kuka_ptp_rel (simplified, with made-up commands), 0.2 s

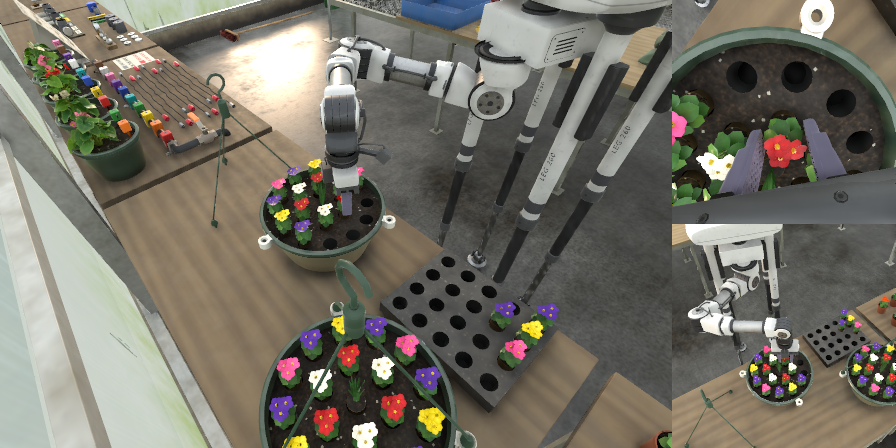R joints 45 99 -80 110 -78 97 -98, 687 89 998, -1 0 -100, 26 97 0, 39. Torso joints 633. Base. Camera 910 635 1557, -23 -64 -73, -92 39 -5

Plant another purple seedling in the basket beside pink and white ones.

PTP_REL {A1 -0.22, A2 1.02, A3 1.31, A4 -0.65, A5 1.34, A6 0.97, A7 -0.03}
